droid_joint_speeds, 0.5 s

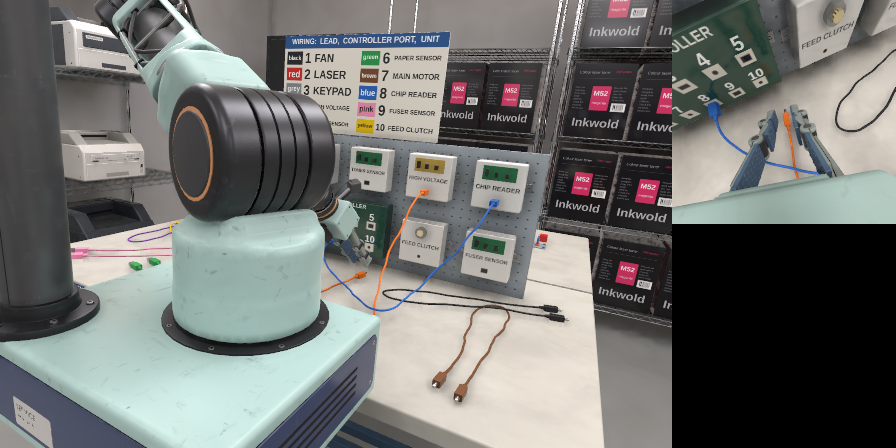R joints -71 62 -54 115 143 13 -81, 604 164 57, 69 -14 -71, -19 -98 1, 25. Torso joints 417. Base. Camera -254 -241 369, 85 46 -24, 49 -87 7

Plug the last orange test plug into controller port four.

[-0.02, 0.20, 0.00, -0.06, 0.00, 0.04, 0.20, 0.82, 0.001, 0.000, 0.000, 0.000]
